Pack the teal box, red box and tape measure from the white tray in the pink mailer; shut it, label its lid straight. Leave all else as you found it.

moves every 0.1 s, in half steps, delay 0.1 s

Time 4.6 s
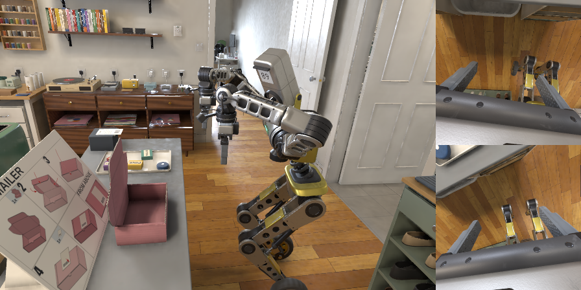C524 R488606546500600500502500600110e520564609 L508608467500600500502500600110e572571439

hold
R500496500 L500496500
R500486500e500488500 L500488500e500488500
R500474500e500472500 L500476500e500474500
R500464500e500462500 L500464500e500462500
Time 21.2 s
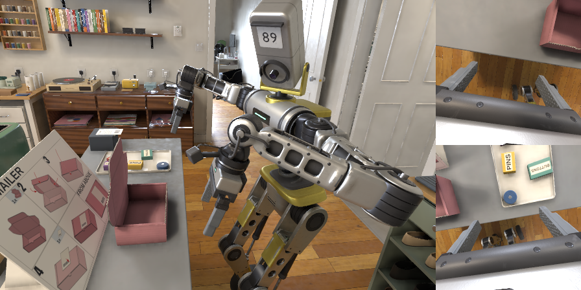C524 R457599511469595495482500598110e478562584 L495602376466594497491500600110e580572355

L501500499
hold
hold
R497506500500506500479
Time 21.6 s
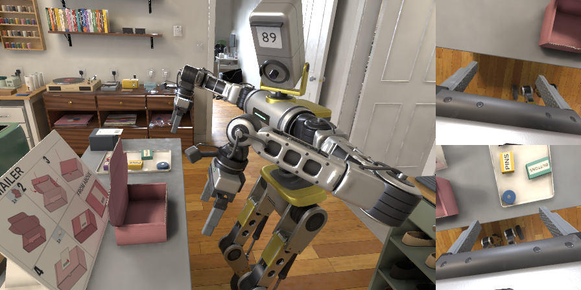C524 R457599511469595495483500598110e479562584 L495602376466594497491500600110e579572355

R477538500497532494500
R458574500497558489476
R451590498497570486500
R453592498496572487490
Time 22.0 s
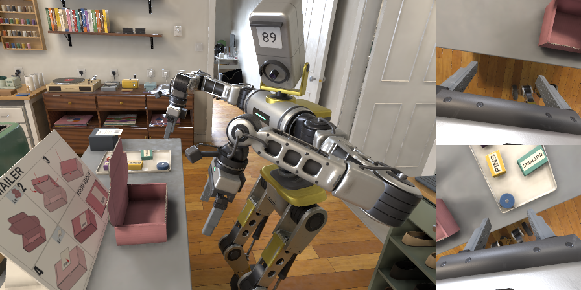C524 R451610511475597502513501599069e476565582 L495602376466594497491500600110e579572355

R463594500497568489500
R475590500497558492500e482528476
R486556500499534496500e492512489
hold
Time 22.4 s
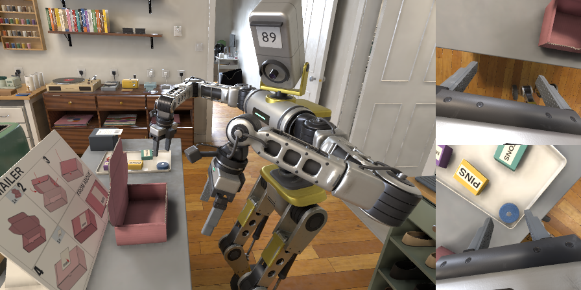C524 R443630511486599510557500582059e471572575 L495602376466594497491500600110e579572355

R500500500
hold
R500504500
R500522500500498500500
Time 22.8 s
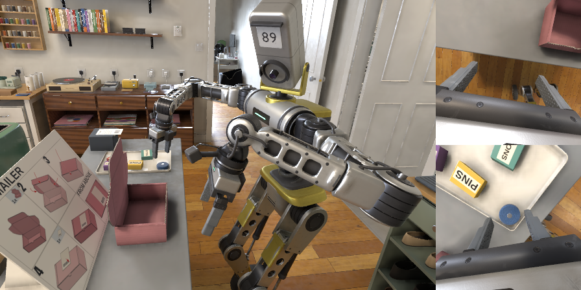C524 R443630511486598510557500582059e471572575 L495602376466594497491500600110e579572355

R501542499500496500500
R500552497500496500500
R500550500500496500500
R500538500
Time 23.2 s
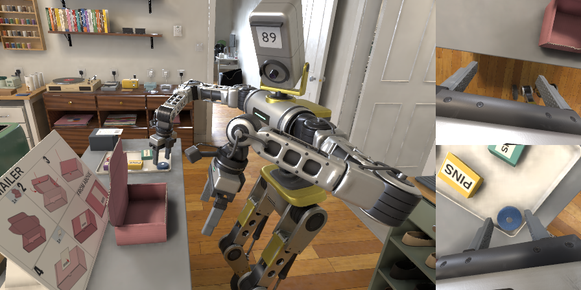C524 R443640511486598510555499583059e471576574 L495602376466594497491500600110e579572355

R500522500
R500510500
hold
hold
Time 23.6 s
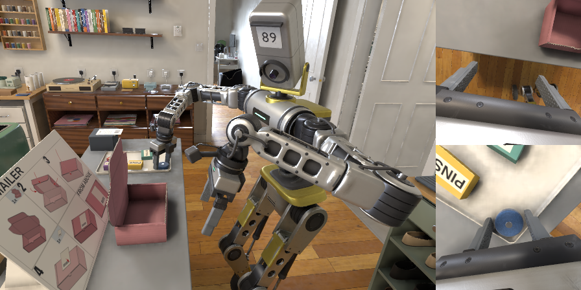C524 R443643511486598510555500584059e470577574 L495602376466594497491500600110e579572355

R500500500499500501485
hold
hold
hold
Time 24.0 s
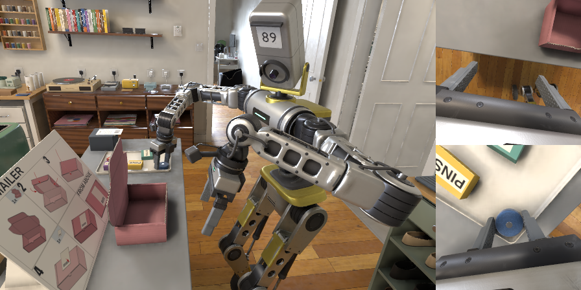C524 R443644511485598509555501584049e471577574 L495602376466594497491500600110e579572355

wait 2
R500478500
R501454496500498500500
R501428479500488500500
R500412460501478499500
